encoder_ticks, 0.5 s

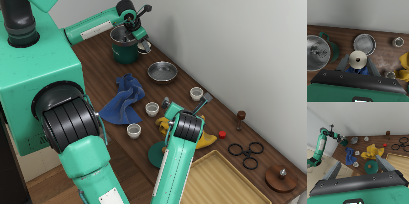R joints 6 38 -10 137 -112 70 12, 451 -145 355, 39 75 -54, 64 -64 -43, 110. L joints 15 36 -8 101 -147 89 15, 596 413 178, 35 1 -94, 4 -100 0, 55. Torso joints 880. Base. Camera -89 -986 1386, 33 63 -71, 88 -47 -1
2114,2483,1937,3607,773,2841,2186,110,2213,2455,1959,3202,379,3059,2217,55,880,0,0,2048

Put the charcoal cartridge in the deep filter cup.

2114,2483,1937,3607,772,2841,2187,110,2184,2512,2068,3127,392,3037,2252,45,880,0,0,2048
